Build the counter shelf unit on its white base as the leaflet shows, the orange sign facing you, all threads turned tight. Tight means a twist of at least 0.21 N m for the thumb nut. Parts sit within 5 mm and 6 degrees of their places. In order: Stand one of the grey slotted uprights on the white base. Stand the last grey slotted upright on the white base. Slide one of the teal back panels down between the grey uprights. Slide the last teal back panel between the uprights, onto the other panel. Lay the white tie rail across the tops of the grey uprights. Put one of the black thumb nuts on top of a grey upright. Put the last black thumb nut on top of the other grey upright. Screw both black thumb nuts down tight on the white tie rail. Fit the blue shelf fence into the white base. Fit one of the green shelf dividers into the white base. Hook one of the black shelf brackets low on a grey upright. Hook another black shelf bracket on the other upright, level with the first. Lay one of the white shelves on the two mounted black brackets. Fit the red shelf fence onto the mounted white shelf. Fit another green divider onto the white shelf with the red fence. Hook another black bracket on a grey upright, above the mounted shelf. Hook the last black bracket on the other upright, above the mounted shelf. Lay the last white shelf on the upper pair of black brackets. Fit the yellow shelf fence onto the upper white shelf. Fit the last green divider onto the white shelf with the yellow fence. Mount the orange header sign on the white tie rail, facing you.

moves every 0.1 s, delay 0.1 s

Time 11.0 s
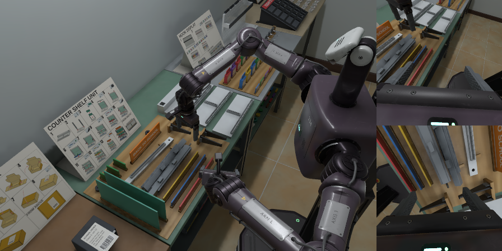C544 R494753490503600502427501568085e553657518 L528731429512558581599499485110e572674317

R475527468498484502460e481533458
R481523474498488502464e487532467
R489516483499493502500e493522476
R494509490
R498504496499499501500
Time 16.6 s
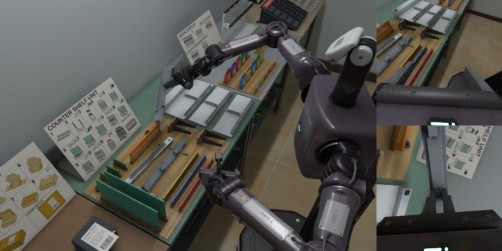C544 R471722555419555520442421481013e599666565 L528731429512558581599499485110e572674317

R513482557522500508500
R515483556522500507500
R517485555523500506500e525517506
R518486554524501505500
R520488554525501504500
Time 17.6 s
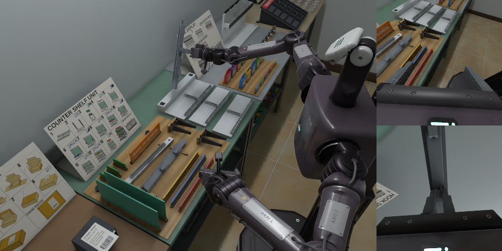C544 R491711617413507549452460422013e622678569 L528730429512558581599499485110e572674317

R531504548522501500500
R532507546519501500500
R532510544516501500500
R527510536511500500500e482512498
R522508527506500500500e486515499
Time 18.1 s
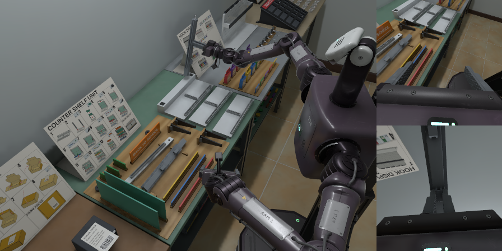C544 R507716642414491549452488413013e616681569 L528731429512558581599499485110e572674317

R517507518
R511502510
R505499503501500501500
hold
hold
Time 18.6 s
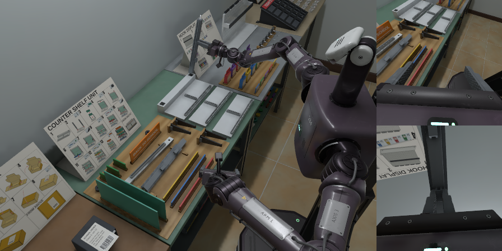C544 R511719648414489549452490413013e614684568 L528731429512558581599499485110e572674317

hold
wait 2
R501497497
R501496496
hold
hold
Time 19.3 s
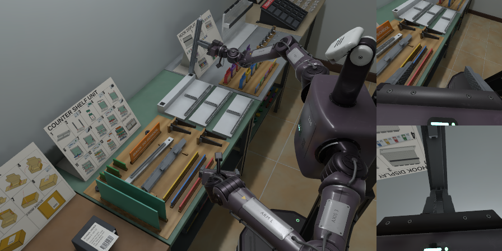C544 R511719648414489549452490413013e615684568 L528731429512558581599499485110e572674317

hold
R500501498
R500505498501500501500
R501507498
R502506498
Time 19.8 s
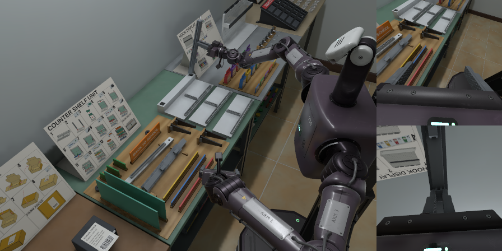C544 R511721647414489549452490413013e613685568 L528731429512558581599499485110e572674317

R504503499
R504500499
R501498498501500499500
R497498497501500497500
R496498497501500496500
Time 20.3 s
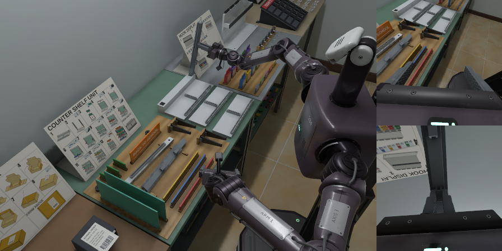C544 R511723647414490549452491413013e612686568 L528730429512558581599499485110e572674317

R496498497502500497500
R495499497502500497500
R495499498501500496500
R495501498501500497500
R496502498501500497500
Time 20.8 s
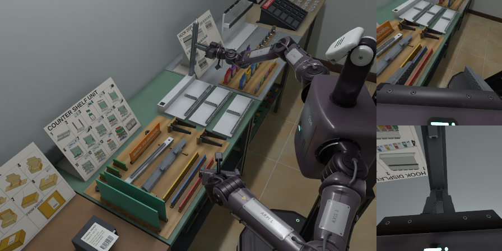C544 R508723646413495549451495413013e612685568 L528731429512558581599499485110e572674317

R496502497502500497500
R496500497502501497500
R497499497
R498499498501500499500
hold
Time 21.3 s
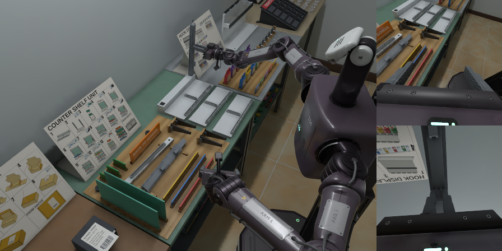C544 R505725646413498549451499413013e611685568 L528730429512558581599499485110e572674317

hold
R501497498501500500500
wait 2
R501501498501500500500
R500505498
R499509498
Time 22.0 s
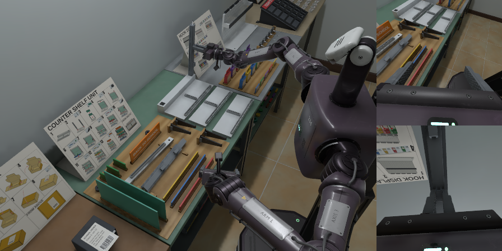C544 R505726646413498549451499413013e611685568 L528730429512558581599499485110e572674317

R499510499
R500511499501500500500
R501510498
R502507498
R502503499
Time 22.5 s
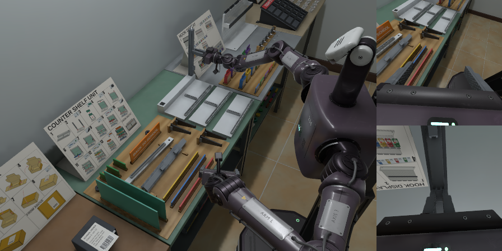C544 R504733645413499549451500413013e606690566 L528731429512558581599499485110e572674317

R501500499
hold
R501498498
hold
R502498499500500500520
hold
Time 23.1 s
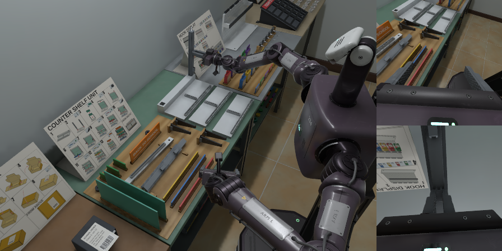C544 R504734646413499549451500413013e605690566 L528730429512558581599499485110e572674317

hold
R501498498
hold
hold
R502499498
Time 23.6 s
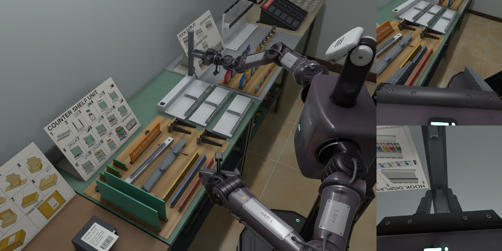C544 R504734646413499549451500413033e605690566 L528730429512558581599499485110e572674317

R505499496
R510499493
R517499490
R520499487
R514500485500499499500
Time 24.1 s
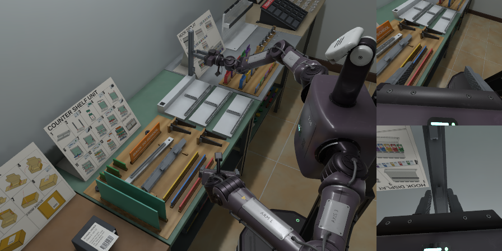C544 R508734643413499549451500413033e610688567 L528731429512558581599499485110e572674317

R505501483500498498500
R495505475500497495500
R487509466500496491500
R481512456500493488500
R477514448501491486500
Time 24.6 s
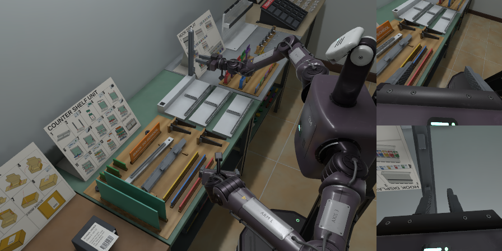C544 R509737631411506546455504411033e618683569 L528731429512558581599499485110e572674317

R475514445503490484500
R474514444504489483500
R476513443505488482500
R478513443506488481522
R481512444506487481500
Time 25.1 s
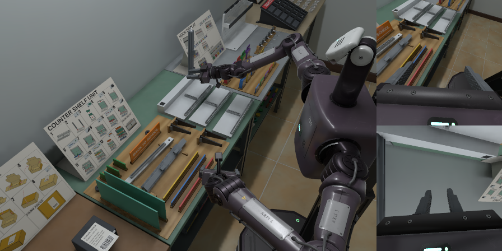C544 R494746598410534528479523405033e619680569 L528731429512558581599499485110e572674317

R482510444507486482500
R484510443508485482500e476497499
R486510444509485481500e472494498
R488509444509485481500e466495495
R490509444509485480500e461494493
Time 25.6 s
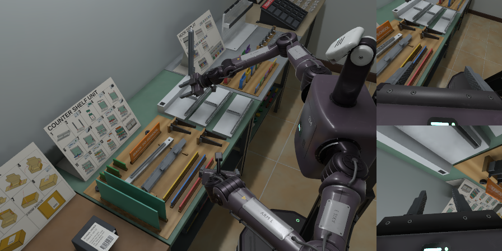C544 R485753568422561512516539409055e607679568 L528731429512558581599499485110e572674317

R492508445509485481500e456491489
R494508445509484481500
R496509444509484480500
R496508444509485481500
R497508443508486481500
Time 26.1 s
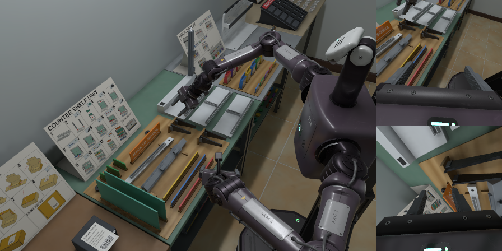C544 R482758540443582505553541425055e588675561 L528731429512558581599499485110e572674317

R498508442507488481500
R498509441506489482500
R497510441505490483500
R496510441504493486500
R496510443503495489500
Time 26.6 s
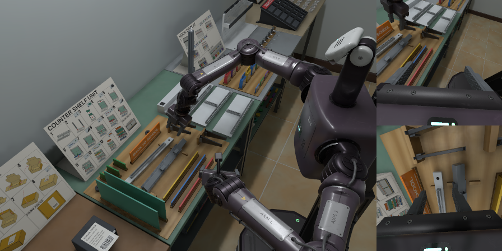C544 R479764505476597507581524447055e556673531 L528731429512558581599499485110e572674317

R496509452502497492500
R496508462501499496500
R497505475
R499503486
R500501494
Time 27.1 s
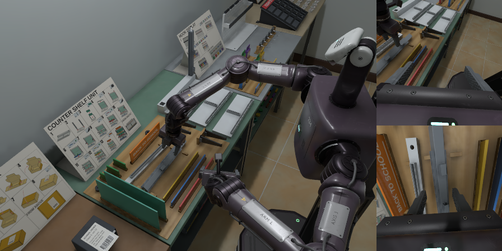C544 R477768483485598510585517451055e548676511 L528731428512558581599499485110e572674317

R501500499
hold
hold
hold
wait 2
R501500503
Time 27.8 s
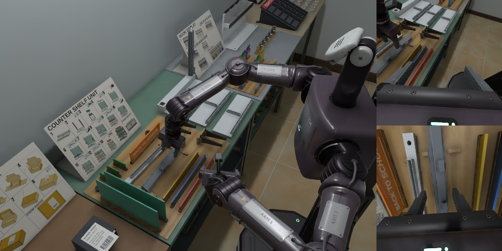C544 R477768483485598509585518451055e548677511 L528731428512558581599499485110e572674317

hold
hold
hold
R502504502501499501500
R502508502501499503500
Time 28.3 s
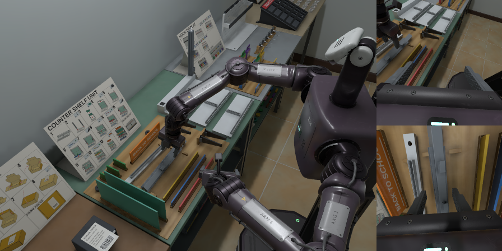C544 R476769483485598509585518451055e548677511 L528731428512558581599499485110e572674317

R502513503502499504500
R501517504502499504500
R500520504
R498519503
R497517502
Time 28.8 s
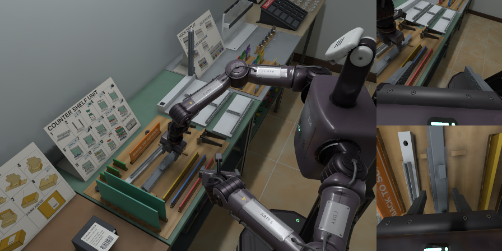C544 R476778485480597512585523453055e549681513 L528731429512558581599499485110e572674317

R498514503
R500510502
R500506502
hold
hold
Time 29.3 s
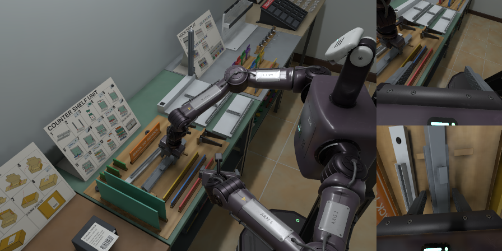C544 R475784485480597512585523453055e548685509 L528731428512558581599499485110e572674317

R502499500500500500460
R502499500500500500460
R502499501500500500460
hold
R501499501500500501460
hold
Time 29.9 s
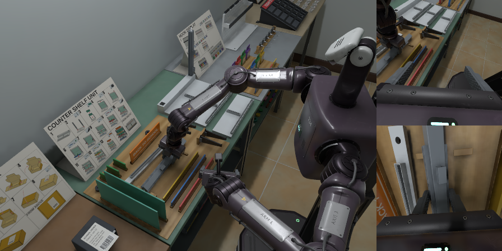C544 R475784485480597512585524453041e549685510 L528731428512558581599499485110e572674317

hold
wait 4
R501493501
R501486501
R500476501499501501500
R500467501499502504500
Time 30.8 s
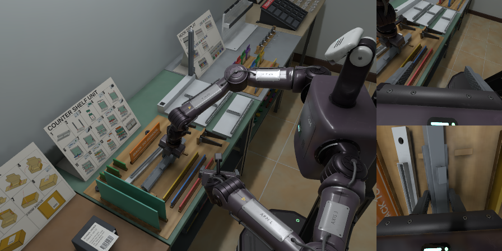C544 R475781485479597512585524453041e549682511 L528731429512558581599499485110e572674317

R496457505498506511500e506476525
R492452510496509517500e512474534
R489451519494511522500e518480542
R488454526493513525500
R487457533491514526500
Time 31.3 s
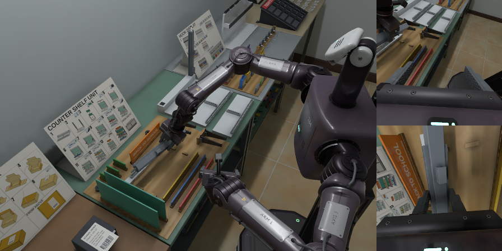C544 R471760489458590511570540441041e554672527 L528731428512558581599499485110e572674316

R488463537490513525500
R489468542489512525500
R490472545488512525500
R492476546488511523500
R494480546488509522500
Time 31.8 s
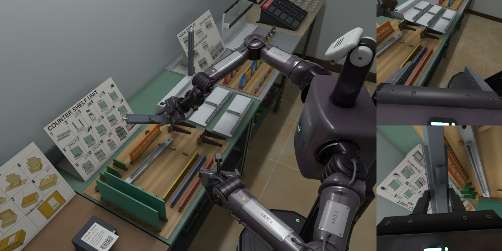C544 R463740510423563510529550418041e573672551 L528731429512558581599499485110e572674316

R495482545488508522500
R496485545488507521500
R496487548487507521500e518510508
R498489551486506521500
R500491553486504522500
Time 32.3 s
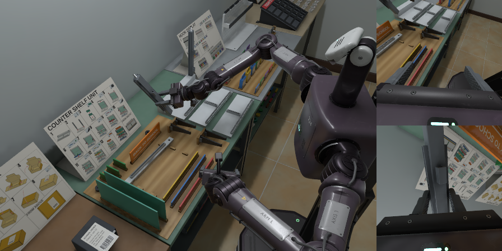C544 R460731539405528513496530405041e590679562 L528730429512558581599499485110e572674317

R502494555486504522500
R505499556486503522500
R508502554487501520500
R511506546490500516500
R512508536493500511500e490520491
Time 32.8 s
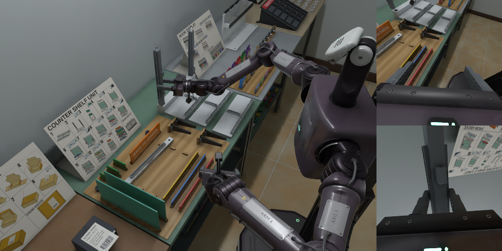C544 R461732570401494515485500401041e590691560 L528731429512558581599499485110e572674317

R510507523497500506500
R506503512
R504500505
hold
R501498499
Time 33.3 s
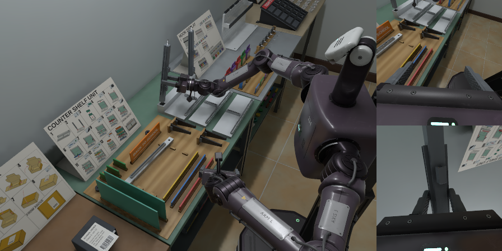C544 R465735580402487515486494401041e589695559 L528731429512558581599499485110e572674317

hold
hold
R501501498500500502500
R502504497
R501507498500500501500
R502506500
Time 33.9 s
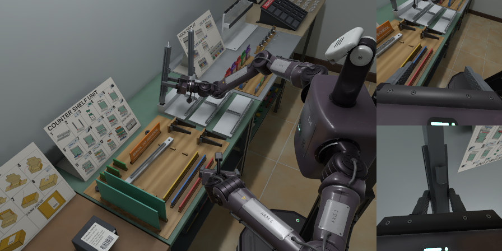C544 R465737579402486515486494401041e588697558 L528731429512558581599499485110e572674317

R503504499
R504502499
R502500499501500499500
R500500499501500497500
R497500499502500495500
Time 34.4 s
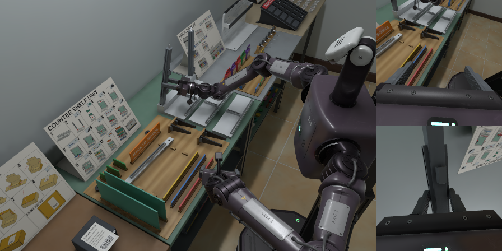C544 R465739579402487515486494401041e587698557 L528730429512558581599499485110e572674317

R496501498502500494500
R496502498502500495500
R497503498502500496500
R497501499502501496500
R497501499502501497500
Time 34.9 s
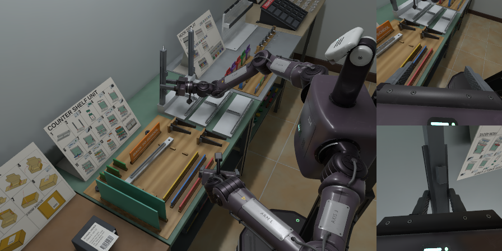C544 R462741578401494514486498401041e587696558 L528731429512558581599499485110e572674317

R497501499501500498500
R498501499501500498500
hold
R501498500
hold
hold
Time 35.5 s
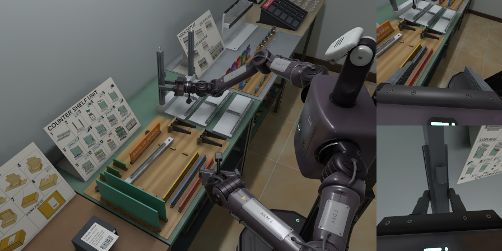C544 R461742578401498514486499401041e587695558 L528731429512558581599499485110e572674317

R500502499
R500506499
R500509499501500500500
R500511499
R501512499501501500500
R501512499
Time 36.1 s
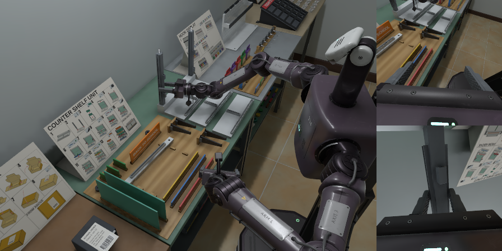C544 R460747578401499514486499401041e585698556 L528730429512558581599499485110e572674317

R501509500
R501505500
R502501500
R502500500
hold
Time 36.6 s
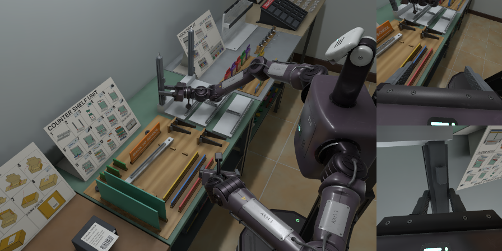C544 R460751578401498514486500401041e583702553 L528731429512558581599499485110e572674317

hold
R501498500500500500500
hold
hold
hold
R501498499
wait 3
R502498499500500500520
hold
